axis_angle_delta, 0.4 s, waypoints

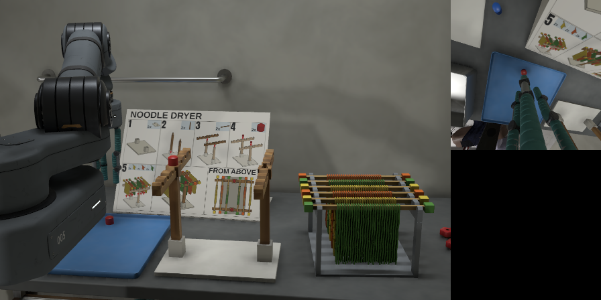R -29 631 131, 0 0 -100, 50 87 0, 36. Base. Camera 504 -713 581, -16 95 -26, 99 16 -2

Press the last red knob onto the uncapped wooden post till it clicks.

position: 0.0 0.0 -1.7
base: 0.0 0.0 0.0
